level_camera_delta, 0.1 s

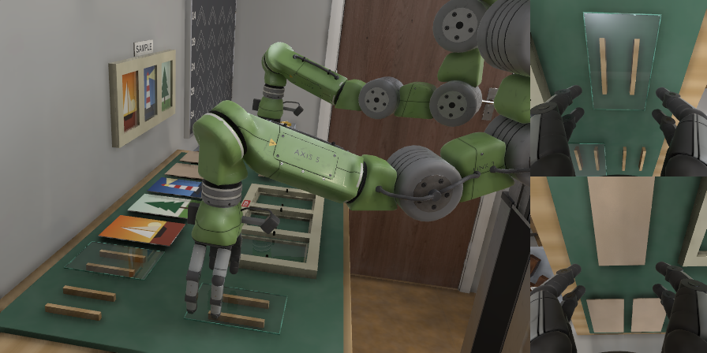R 29 393 1304, -7 100 1, -15 0 -99, 106, tips 18 -61 147, 18 61 147, -18 61 147, -18 -61 147. L -51 429 641, -3 100 0, -16 0 -99, 105, tips 18 61 147, 18 -61 147, -18 -61 146, -18 61 146. Base. Camera 489, 2 35 94, 100 -7 0

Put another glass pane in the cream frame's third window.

R500500500500500500501t500500500i500500500m500500500r500500500 L500502500500500500501t500500500i500500500m500500500r500500500 B500500500
